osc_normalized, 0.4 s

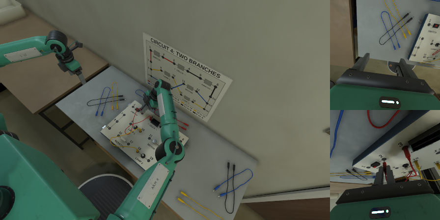R 620 110 70, -52 30 -80, -50 -87 -1, 10. L 471 423 257, 0 0 -100, 0 -100 0, 90. Base. Camera 262 -276 898, 45 28 -84, 61 -79 6

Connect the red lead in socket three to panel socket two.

[0.001, -0.004, -0.021, 0.000, 0.000, 0.000, 1.00, 0.000, 0.000, 0.000, 0.000, 0.000, 0.000, -0.64, 0.000, 0.000, 0.000]
